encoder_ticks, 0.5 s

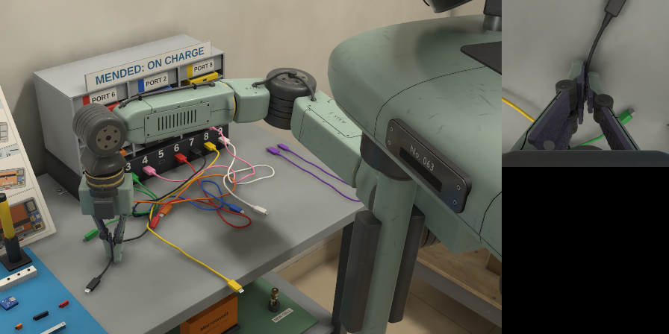R joints -4 94 -86 101 95 -93 -59, 518 417 20, 0 0 -100, 27 96 0, 1. Torso joints 617. Base. Camera -392 490 737, 80 -29 -52, -33 -94 2
2000,3121,1067,3199,3130,991,1377,1,617,0,0,2048

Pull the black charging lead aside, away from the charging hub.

1975,3115,1072,3198,3125,984,1275,0,617,0,0,2048
